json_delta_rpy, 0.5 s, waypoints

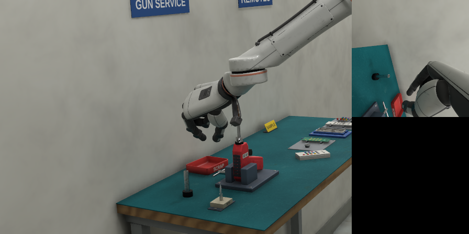R 618 96 946, 27 -59 -76, 94 33 8, 5, tips 22 47 176, 22 86 178, 9 62 105, -14 57 93, -30 56 85. Base. Camera -253 1314 1305, 62 -76 -20, -78 -62 -7

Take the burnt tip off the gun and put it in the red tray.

{"arm": {"position": {"x": -38.2, "y": -79.6, "z": 67.8}, "rotation": {"roll": 9.1, "pitch": 3.0, "yaw": 5.8}, "thumb": {"thumb_x": 0.2, "thumb_y": 0.6, "thumb_z": 0.0}, "index": {"index_x": -0.3, "index_y": -0.7, "index_z": -0.1}, "middle": {"middle_x": -0.1, "middle_y": 0.0, "middle_z": 0.1}, "ring": {"ring_x": -0.1, "ring_y": 0.3, "ring_z": 0.1}, "little": {"little_x": 0.3, "little_y": 0.6, "little_z": -0.8}}, "base": {"forward": -0.1, "left": 0.1, "turn_left": 0.0}}
